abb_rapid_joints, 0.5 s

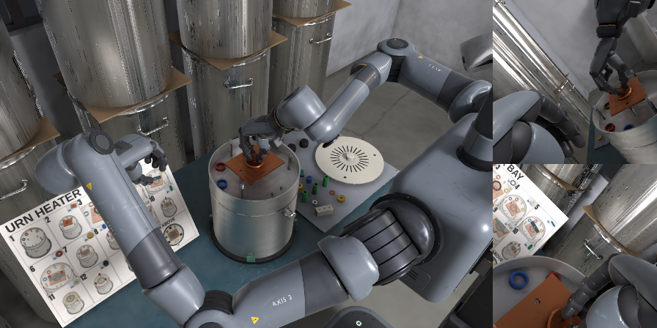R joints 85 33 -74 120 51 -91 92, 478 114 291, 2 0 -100, 98 19 2, 6, tips 16 33 124, 24 56 125, 6 56 125, -14 43 56. L joints 26 62 17 92 115 -99 -47, 523 366 372, 10 -33 -94, -26 90 -35, 20, tips 17 -29 123, 25 -65 125, 6 -65 124, -14 -66 121. Torso joints 623. Base. Camera -51 624 991, 52 -48 -70, -67 -74 0
T_ROB_R: MoveAbsJ [84.5,33.0,-73.6,119.9,50.8,-90.7,92.2], vmax, fine, tool0;
T_ROB_R: g_MoveTo 5.9;
T_ROB_R: Set_thumb [16.2,33.4,123.7];
T_ROB_R: Set_index [24.3,55.6,124.6];
T_ROB_R: Set_middle [5.6,56.2,124.9];
T_ROB_R: Set_ring [-13.6,43.2,56.2];
T_ROB_L: MoveAbsJ [25.9,62.4,17.0,92.3,115.0,-99.2,-47.0], vmax, fine, tool0;
T_ROB_L: g_MoveTo 19.7;
T_ROB_L: Set_thumb [16.8,-28.5,123.3];
T_ROB_L: Set_index [25.1,-64.9,124.9];
T_ROB_L: Set_middle [5.6,-64.5,124.4];
T_ROB_L: Set_ring [-14.2,-65.5,121.1];
Set_torso [622.9];
Set_base [0.0,0.0,0.0];

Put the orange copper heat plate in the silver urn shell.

T_ROB_R: MoveAbsJ [83.5,32.9,-75.0,120.0,48.6,-89.9,92.7], vmax, fine, tool0;
T_ROB_R: g_MoveTo 0.0;
T_ROB_R: Set_thumb [19.2,56.7,114.8];
T_ROB_R: Set_index [23.3,43.7,119.7];
T_ROB_R: Set_middle [5.6,43.9,118.6];
T_ROB_R: Set_ring [-13.4,43.3,56.2];
T_ROB_L: MoveAbsJ [25.8,62.4,17.1,92.4,115.1,-99.2,-47.0], vmax, fine, tool0;
T_ROB_L: g_MoveTo 20.1;
T_ROB_L: Set_thumb [16.6,-27.7,123.8];
T_ROB_L: Set_index [24.7,-64.8,125.1];
T_ROB_L: Set_middle [5.6,-64.7,124.5];
T_ROB_L: Set_ring [-14.6,-65.4,121.2];
